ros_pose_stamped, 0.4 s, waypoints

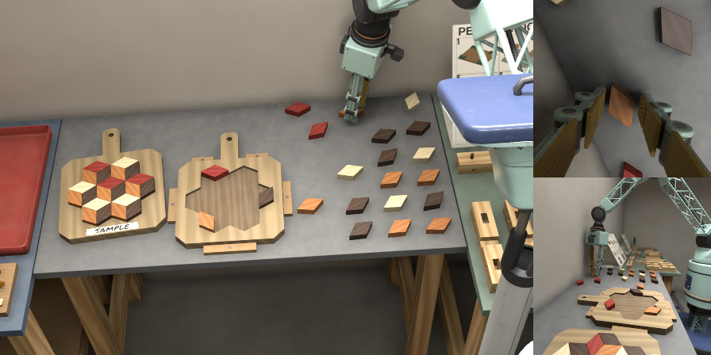R 831 341 838, 5 11 -99, -90 43 0, 46. Base. Camera -634 521 2285, 65 3 -76, -3 -100 -6
pose: {position: {x: 0.8308, y: 0.3415, z: 0.8383}, orientation: {x: -0.531, y: 0.845, z: 0.033, w: 0.050}}
gripper: {position: 0.0464}
base: {forward: 0.0000, left: 0.0000, turn_left: 0.000}

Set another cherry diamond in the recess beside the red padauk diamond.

pose: {position: {x: 0.8310, y: 0.3415, z: 0.8357}, orientation: {x: -0.531, y: 0.845, z: 0.032, w: 0.051}}
base: {forward: 0.0000, left: 0.0001, turn_left: 0.000}
